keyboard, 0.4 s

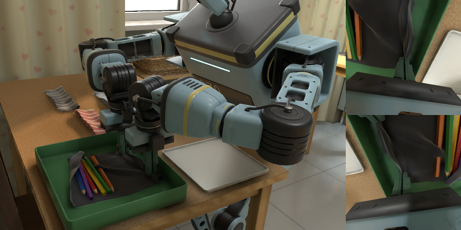R -113 479 851, 5 100 1, -85 5 -52, 2. L -33 478 750, 5 100 3, 85 -5 52, 2. Base. Camera 506, 2 40 92, 100 -5 0

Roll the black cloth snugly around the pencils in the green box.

R> a2 r2 s1 i3 l5 z15 L> a2 r1 i3 l6 z15
